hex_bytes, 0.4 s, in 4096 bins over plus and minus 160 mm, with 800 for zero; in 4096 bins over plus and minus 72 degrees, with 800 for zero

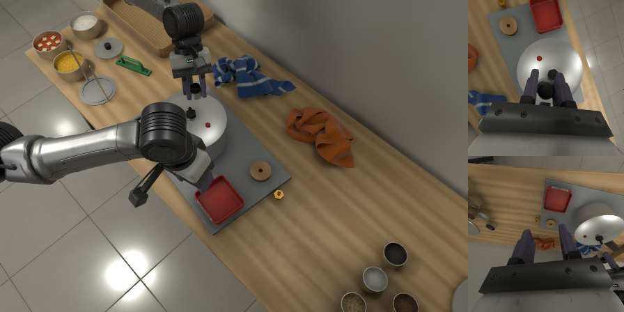R -91 652 305, 17 99 2, -83 13 55, 44. L -110 732 579, 10 84 -53, -98 0 -18, 27. Base. Camera 959, -2 88 47, 100 2 0

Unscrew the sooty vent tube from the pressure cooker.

4F9B3098A8257E48B88E66154A66BB8FA802686FFA800800800
